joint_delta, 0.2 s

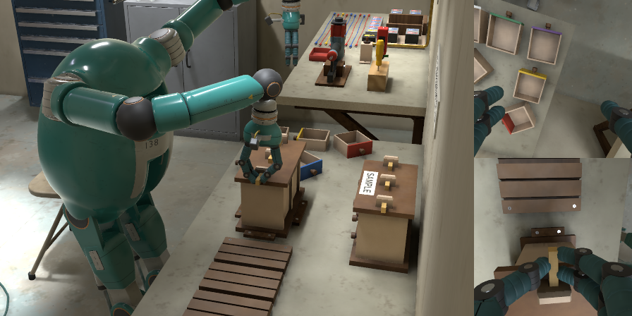R joints 98 46 -69 76 97 -101 -140, 526 -144 175, -7 -3 -100, -98 -20 8, 4, tips 0 -10 145, 12 11 146, -12 10 146. L joints 109 108 -81 101 111 -103 -47, 357 471 284, 1 -1 -100, -41 91 -1, 103, tips 0 61 146, 12 -60 146, -12 -60 146. Torso joints 478. Base. Camera 1092 -1368 885, -41 80 -44, 90 45 -2

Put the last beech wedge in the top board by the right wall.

R500498500501500500503501t500498500i500501500m500502500 L500500500500500500500501t500500500i500500500m500500500 B500500500
